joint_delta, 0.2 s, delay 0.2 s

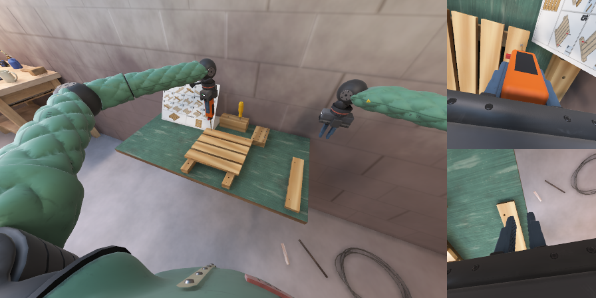R joints 94 59 -99 106 -90 84 -121, 755 -356 189, 0 0 -100, -21 -98 0, 19. L joints 86 42 -86 90 86 -91 126, 868 227 201, 0 0 -100, 98 -20 0, 42. Torso joints 686. Base. Head 11 45. Camera 140 13 647, 69 13 -72, 18 -98 0

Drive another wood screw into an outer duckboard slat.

R500499500499501501500500 L490501497501494514488490 T499 B500500500 E500500
